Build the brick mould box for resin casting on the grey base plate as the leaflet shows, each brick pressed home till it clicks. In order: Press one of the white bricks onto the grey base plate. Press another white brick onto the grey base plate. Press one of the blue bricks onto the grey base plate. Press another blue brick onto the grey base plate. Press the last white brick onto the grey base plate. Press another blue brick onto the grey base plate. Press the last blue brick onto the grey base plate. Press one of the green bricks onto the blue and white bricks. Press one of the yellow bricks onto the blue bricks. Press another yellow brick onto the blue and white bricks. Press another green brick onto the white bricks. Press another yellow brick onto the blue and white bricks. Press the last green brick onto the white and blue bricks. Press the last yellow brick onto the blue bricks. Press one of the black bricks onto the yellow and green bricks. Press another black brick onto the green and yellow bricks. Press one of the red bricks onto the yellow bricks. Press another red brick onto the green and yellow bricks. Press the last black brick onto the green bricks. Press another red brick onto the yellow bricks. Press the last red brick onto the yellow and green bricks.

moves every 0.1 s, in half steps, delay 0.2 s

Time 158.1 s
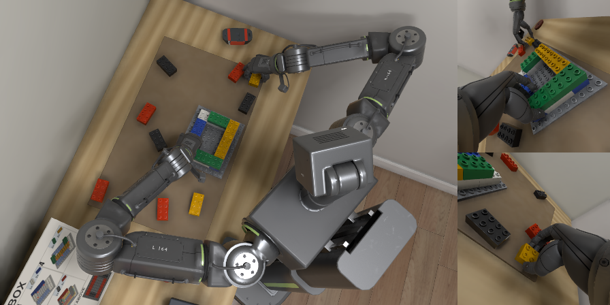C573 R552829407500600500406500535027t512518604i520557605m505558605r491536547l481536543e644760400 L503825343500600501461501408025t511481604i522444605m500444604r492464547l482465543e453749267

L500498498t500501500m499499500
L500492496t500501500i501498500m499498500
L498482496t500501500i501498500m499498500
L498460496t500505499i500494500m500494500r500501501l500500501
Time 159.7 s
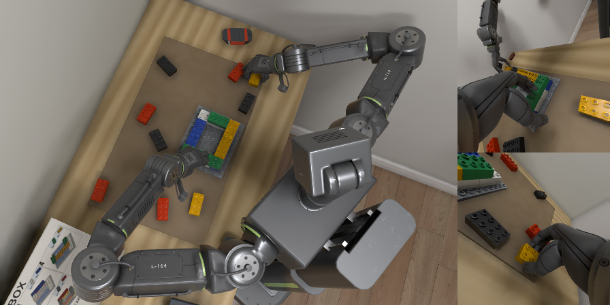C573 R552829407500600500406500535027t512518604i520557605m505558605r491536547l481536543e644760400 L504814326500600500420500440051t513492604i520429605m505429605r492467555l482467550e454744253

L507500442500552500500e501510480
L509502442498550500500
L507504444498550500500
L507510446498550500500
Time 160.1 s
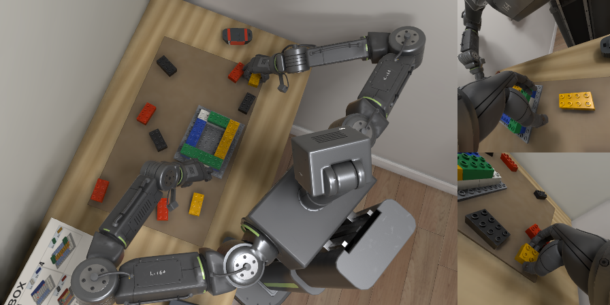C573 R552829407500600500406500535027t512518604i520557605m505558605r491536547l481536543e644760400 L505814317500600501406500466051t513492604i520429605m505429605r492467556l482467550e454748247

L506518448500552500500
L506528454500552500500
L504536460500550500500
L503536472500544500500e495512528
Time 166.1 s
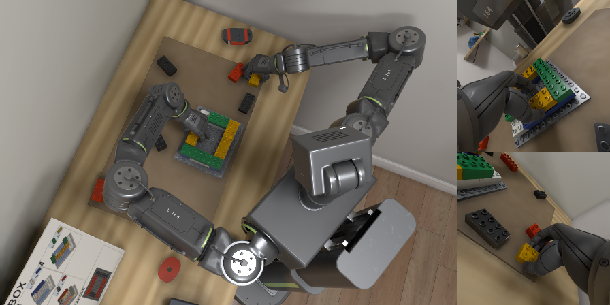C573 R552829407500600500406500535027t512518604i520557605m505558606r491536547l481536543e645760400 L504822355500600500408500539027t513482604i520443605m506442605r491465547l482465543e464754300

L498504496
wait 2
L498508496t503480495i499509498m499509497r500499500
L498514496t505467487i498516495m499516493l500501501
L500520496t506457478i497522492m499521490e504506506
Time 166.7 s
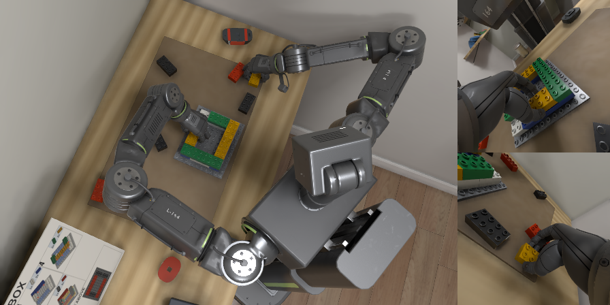C573 R552829407500600500406500535027t512518604i520557605m505558606r491536547l481536543e645760400 L504822355500600500408500539027t513482604i520442605m506442605r491465547l482465543e464754300

L500526496
L500528496t506457477i498523491m498522490
L498528496i498524491m497521491l500499499
L498524496500500500500i497523491
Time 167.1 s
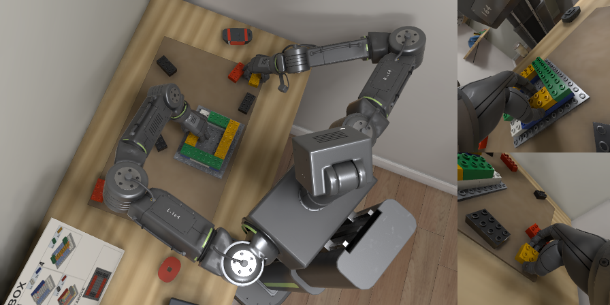C573 R552829407500600500406500535027t512518604i520557605m505558606r491536547l481536543e644760400 L504823355500600500408500539025t513480604i519443605m507443604r492464547l481466543e465754300

hold
hold
hold
R498492500 L500510498t505466486i500518494m502516494
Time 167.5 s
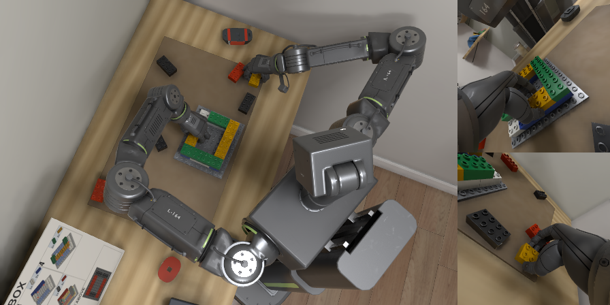C573 R552829407500600500406500535027t512518604i520557605m505558606r491536547l481536543e644760400 L504824354500600500408500539025t511481604i517443605m503443604r492464547l481465543e465755300

R498480500 L500500498t501487497i500506498m501506498
R498462500t502516496i499494499m500492497 L500498498t500501500i500499500m499500500
R498446496 L500496498i499499500m498499500
R489428487 L500492496t500501500i499499500m499499500
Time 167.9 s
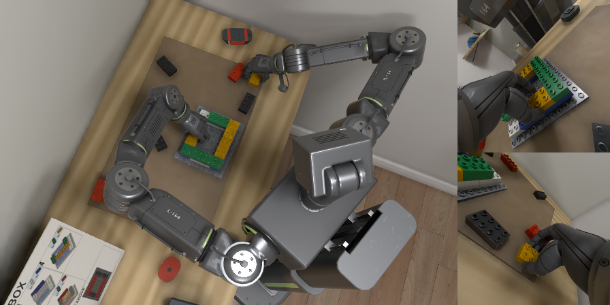C573 R552828407500600500406500535027t512518604i520557605m505558606r491536547l481536543e644760400 L504824354500600500408500539026t512481604i518443605m504443604r492464547l481465543e464755300

R475420475500502500500 L500482498t500502500i499498500m500498500
R450430454 L500460498t500506499i500494500m500495500r500501501l500500501
R425450434500504500500 L498444500500498500500t501511499i501488500m501488500r500501504l501502502e500470498
R410474422 L486450499500488500500t501509500i502490500m502489501r500501503l500501503e493472484
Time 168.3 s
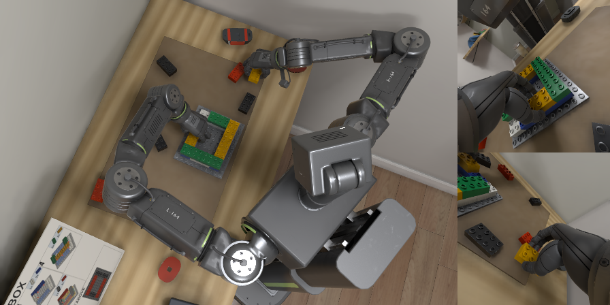C573 R550818406500600500407500535027t513518604i520558605m506558605r491536547l481536543e646759399 L504823355500600500408500539031t511484604i517441605m502441604r492464547l481465543e464754300

R402488417500504500500 L470468499500474500500t501505501m502493501r500502503l501502504e487480475
R400498415e353480553 L454486496500462500500t500501501i502498501r500501504e480490461
R400500413500504500500e344488541 L446494493500456500500t500499500i501499500m501500500l500500501e476494455
R400500413e341492527 L442496493500454498500t500499500i501500500r500499503l500500501e476498453
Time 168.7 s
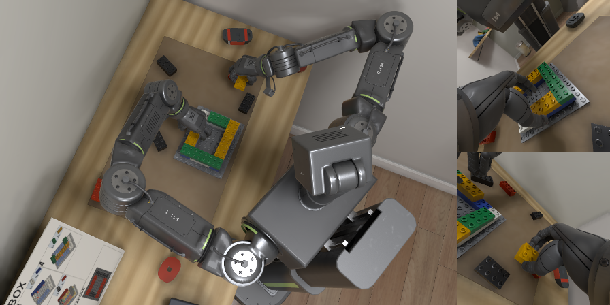C573 R537812395500600500407500537027t513518604i520558605m506558605r491536547l481536543e629753408 L502815355499600500406499533052t512494604i518430605m504429605r492466551l481466546e463750297

R402500413500504502500e341492513 L442498493500452500500r500500502l500500501e478498455
R412506422 L440500495500452500500e480500453
R423512432500502502500 L440502495500452500500l500500501e482500455
R442516447 L442510495500452500500l500500501e484504457
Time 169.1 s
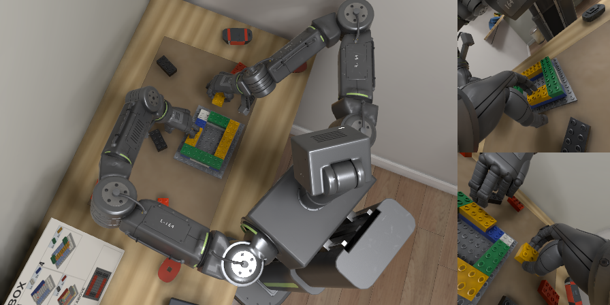C573 R520812381501600500408501539027t513518604i520558605m506558605r491536547l481536543e603751413 L493815354500600500400500508051t512493604i520429605m505429605r492466555l482467548e459749289

R460518462 L446518495500452500500l500500501e486506459
R479526477 L454530496500450500500l501500501
R493536488 L462536496502452502500
R502538490 L474538497502460502500
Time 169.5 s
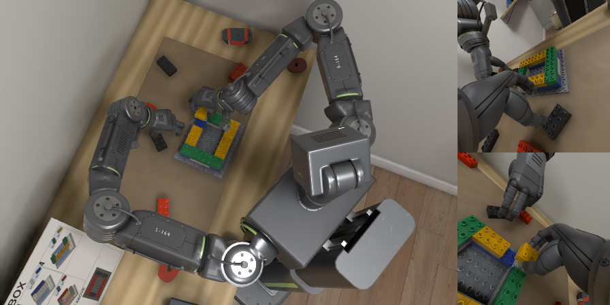C573 R508814371500600500408500540027t513518604i520558605m506558605r491536547l481536543e585752412 L482816354500600499402500479051t512493604i520429605m505429605r492466555l482467549e456749282

R507534488 L484532497500470502500l500500501
R507524488 L494520498500480500500
R507516488
R504508492
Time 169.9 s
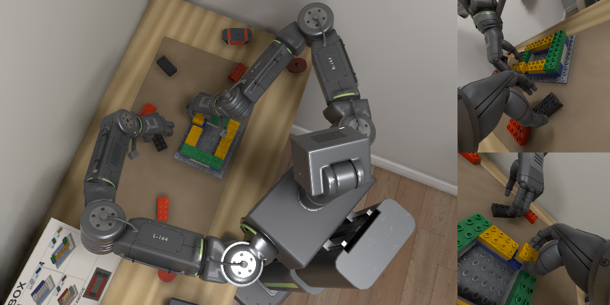C573 R508820369500600500408500540027t513518604i520558605m506558605r491536547l481536543e582756411 L477822353500600500410500456051t512493604i520429605m505429605r492466555l482467550e455751277

hold
hold
Rt500515497m499492497
hold
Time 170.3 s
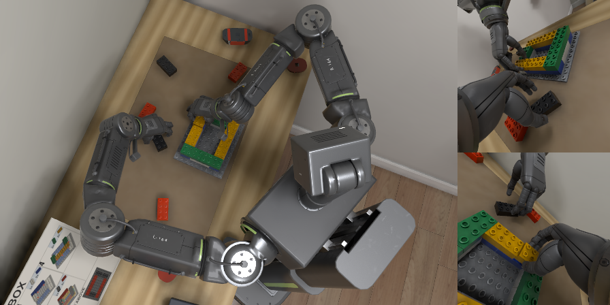C573 R508822368500600500408500540027t513519604i520558605m505558605r491536547l481536543e581757411 L477823353500600500412500452051t512493604i520429605m505429605r492466555l482467550e455752276

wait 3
L504498500
hold
hold
L502500500
hold
hold
R502500498 L500516500t500495500i500505500m500505500
R504500498 L500532500500502500500
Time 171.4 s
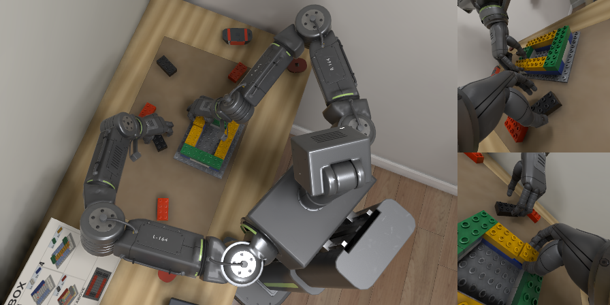C573 R508822368500600500408500540027t513519604i520558605m505558605r491536547l481536543e581757411 L477824353500600500412500452051t512493604i520429605m505429605r492466555l482467550e455752276

L500534500t500495500i500505500m500505500e503518514
R504502498e498502500 L500526500t500496500i500505500m500505500
R504504496e498500500 Lt500496500i500505500m500505500
R504504496 Lt500496500i500505500m500505500
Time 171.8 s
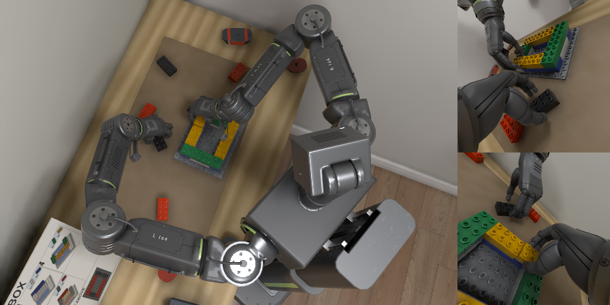C573 R508822368500600500408500540027t512519604i520558605m505558605r491536547l481536543e581757411 L477828354500600500412500453042t512488604i520434605m505434605r492466555l482467550e455754277

R504506496500498500500 Lt500496500i500505500m500505500
L502500498t500496500i500505500m500505500
Lt500496500i500505500m500505500
Lt500499500i500501500m500501500
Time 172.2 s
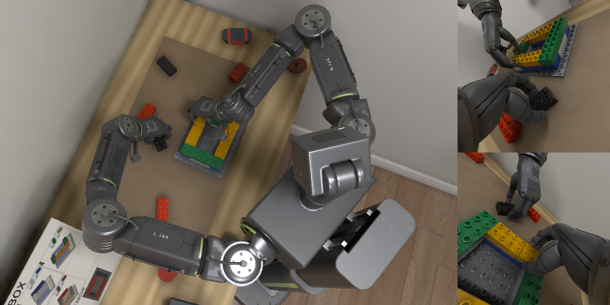C573 R508822367500600500408500540027t512519604i520558605m505558605r491536547l481536543e581757411 L477829354500600500412500453032t512484604i520440605m505440605r492466555l482467550e455754278

Lt501494499i500502499m500502499r500500499l500500499
Lt501488498i499505499m500505498r500500498l500500498
Lt501484496i499507498m500507497r500500497l501500498
Ll501500498
Lt501484496i499508498m500508497r500500498l501500498
Lr500500498
R502502500 Lm500508498r500500498l500500498
R502500502 Lr500500498l500500498
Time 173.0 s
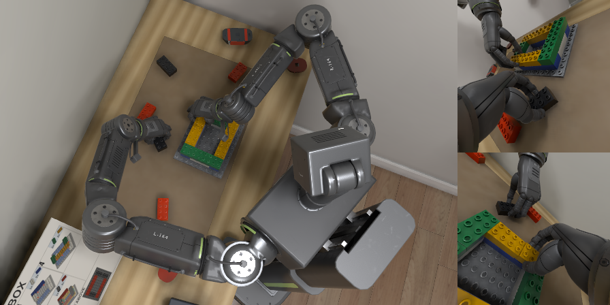C573 R508822367500600500408499540027t512519604i520558605m505558605r491536547l481536543e581757411 L477829354500600500412500453027t513482604i520442605m505442605r492467552l483467547e455754278

R502498504
R502500502 Lr500500498l500500498
hold
R502504500
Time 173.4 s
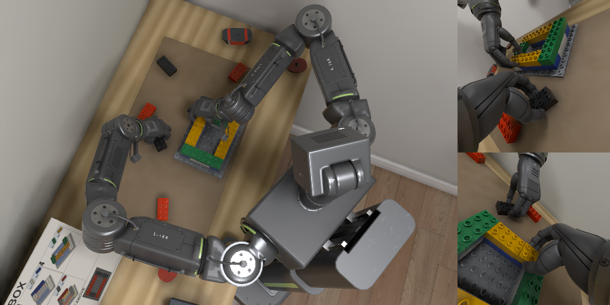C573 R508822368500600500408500539027t513519604i520558605m505558605r491536547l481536543e581757411 L477829354500600500412500453027t513482604i520442605m505442605r492467550l482467545e455754278

hold
Lr500499499l500499499
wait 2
R502510500t501526491i498487497m500487496r500500501l501499501
R502516500t503539481i497480493m499480491 Lr499499499l500499500
R502524500t504543477i497478492m499478490
R502530502t505543477i497477491m499477489
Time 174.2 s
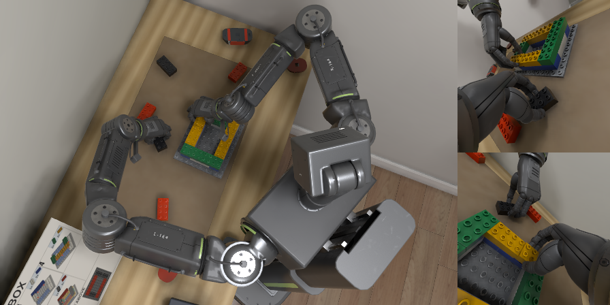C573 R508822367500600500408500539026t513519604i520558605m505558605r491536547l482535543e581757411 L477829354500600500412500453027t513482604i520442605m505442605r492466548l482466543e455754278

R502530502t506542478i498476491r500500499l500500499
R502530502
hold
R504522502
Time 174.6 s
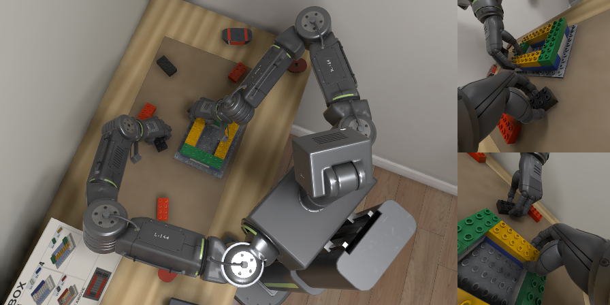C573 R508824367499600500408499539025t511520604i518557605m501557604r491536548l482535543e581759411 L477829353500600500412500453027t513482604i520442605m505442605r491465547l482465543e455754278

Rt506544477m505480491
hold
hold
hold
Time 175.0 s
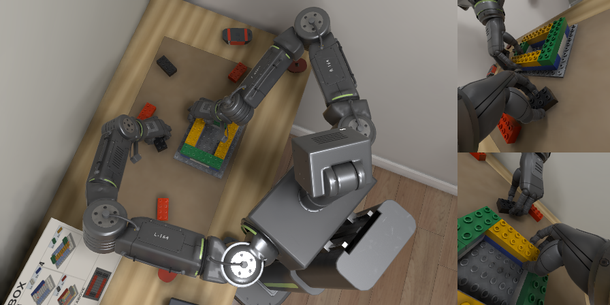C573 R508825368499600500408499539025t513518604i522556605m502556604r491536547l482535542e581759411 L477829353500600500412500453027t513482604i520442605m505442605r491465547l482465543e455754279

R502506496t501525492i496489496m497489496
R500496496t500501500i499500500m499500500
R500492498t500499500i500501500m499501500
R500486498t501499500i501501500m500501500
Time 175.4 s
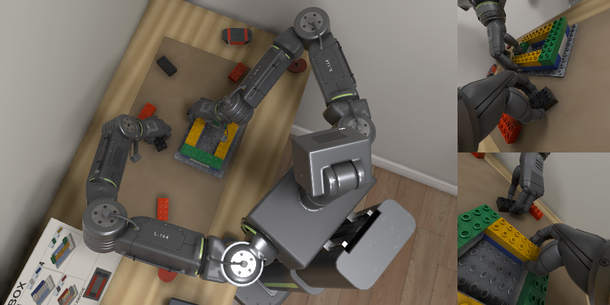C573 R508826368499600500408499540025t513518604i523556605m509556604r491536547l482535542e581760411 L477829354500600500412500453027t513482604i520442605m505442605r491465547l482465543e455754278

R500464498t501499500i501502500m500502500
R502442500t500499500i501502500m500502500e506460500
R510446508t500495499i499507500m499507500r500500502l500500502
R519466517t499497500i498506500m498505501r500499503l500499503
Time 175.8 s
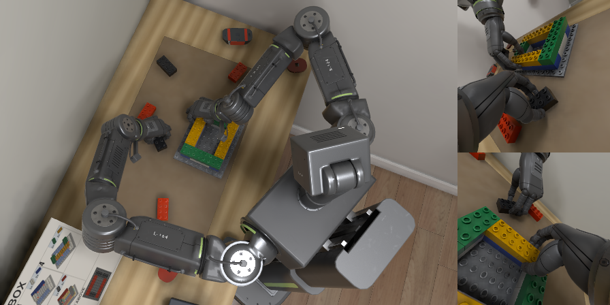C573 R508824368500600500408500539031t514515605i523558605m508558604r491536547l482535542e581759411 L477829354500600500412500453027t513482604i520442605m505442605r491465547l482465543e455754278

R517486515t499499500i497504500r500498506l500498505
Rm498501501r500500504l500499503
Rt500502500r500500503
Rr500500502l501500501
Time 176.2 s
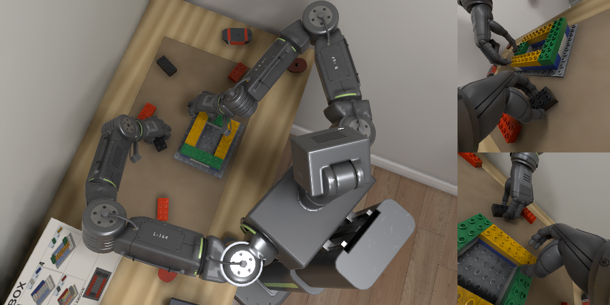C573 R510817370500600500408500539040t513512604i521565605m507564605r491534550l482534545e585754412 L477829354500600500412500453027t513482604i520442605m505442605r491465547l482465543e455754278

R502500498t500501500r500500502l501500501
hold
Rt503502500i500503500m500501500l500500501
Rt524514499i501517499m500510502r500498505l500500501
Rt541532488i501535493m500529501r499506528l500499513
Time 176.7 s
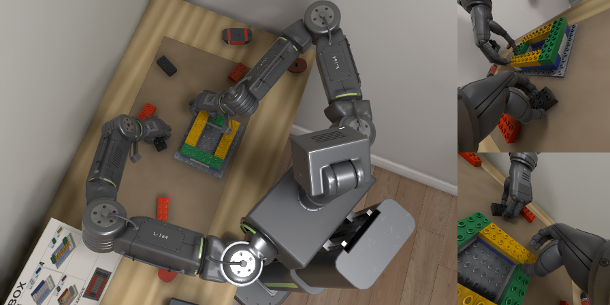C573 R510817370500600500408500539038t513514604i520565605m505565605r492535554l482533548e586754412 L477829354500600500412500453027t513482604i520442605m505442605r491465547l482465543e455754278

Rt541549474i502546482m499547492r495540546l494516534
Rt518556463i501536480m498546485r494578530l486552534
Rt493546467i500521484m498536479r495578503l482567511
Rt488527480
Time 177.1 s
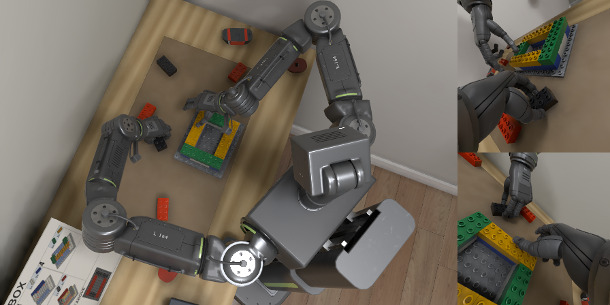C573 R510817370500600500408500539041t559550589i522606595m505602604r490552595l481538573e586754412 L477829354500600500412500453027t513482604i520442605m505442605r491465547l482465543e455754278

Rt496509491i499500500m500508493l495522488
Rt499496503i495481515m499483512r500496502l499505496
Rt494482511i492454524m499442517r502463514l502488508
Rt483470511i493432518m501416491r505427498l510452508
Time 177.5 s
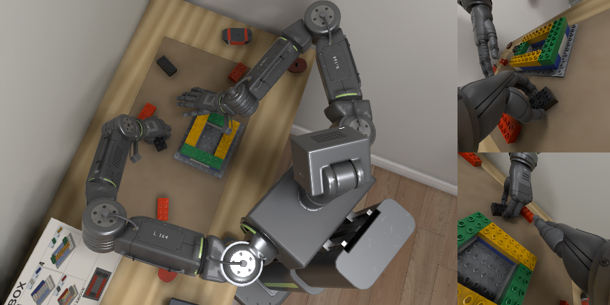C573 R510817370500600500408500539025t551585563i522617585m504628587r485617587l465598576e586754412 L477829354500600500412500453027t513482604i520442605m505442605r491465547l482465543e455754278

Rt473462502i498441506m502430466r506428467l516436484
Rt476468496i500465498m503465463r504455459l513450469
Rt484479494l508481469
Rt492492497i500496499m500498493l503497486
